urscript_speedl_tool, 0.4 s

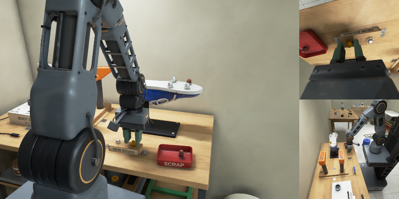R -57 411 649, 0 100 -1, -96 0 28, 27. Base. Camera 1203, 0 39 92, 100 1 0

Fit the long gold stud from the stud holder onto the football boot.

speedl(in_tool([0.000, 0.000, 0.020, 0.00, 0.00, 0.00]), a=5)
rq_move(183)
set_base([0.000, 0.000, 0.000])
